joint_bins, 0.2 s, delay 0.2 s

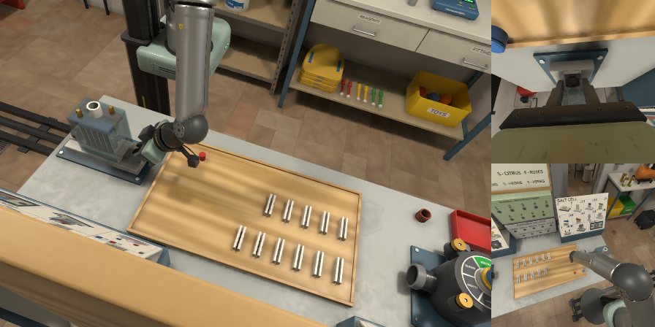R joints 63 41 -5 107 -43 59 -36, 84 -462 56, -68 -1 -73, 2 -100 0, 36. Torso joints 575. Base. Camera 421 -898 757, -6 59 -81, 95 28 13

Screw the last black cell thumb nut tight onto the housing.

108 119 103 156 60 89 148 83 128 128 128 128
